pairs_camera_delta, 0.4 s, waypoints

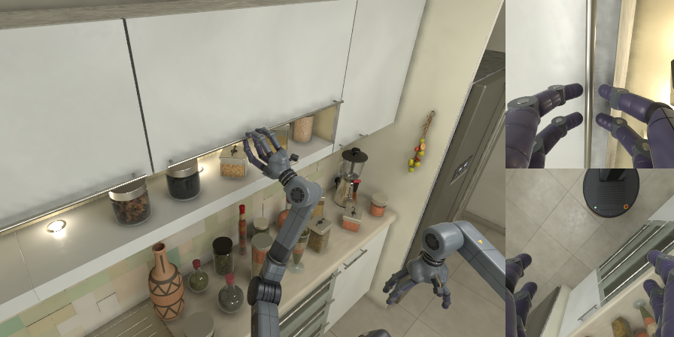R 538 424 1052, -1 84 54, -100 -5 6, 151, tips 22 -87 176, 22 87 176, -22 87 176, -22 -87 176. L 0 -107 1110, -60 -71 37, -26 61 75, 19, tips 22 20 175, 22 -19 175, -22 -18 175, -22 18 175. Camera 2303, 1 -84 -54

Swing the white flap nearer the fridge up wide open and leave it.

R: position x=+0 y=+0 z=+0 | L: position x=-5 y=-7 z=+4 rotation rx=+0.0 ry=+0.0 rz=+0.3 grip=-11 thumb thumb_x=+0 thumb_y=-6 thumb_z=+1 index index_x=+0 index_y=+7 index_z=+1 middle middle_x=+0 middle_y=+7 middle_z=+1 ring ring_x=+0 ring_y=-7 ring_z=+1
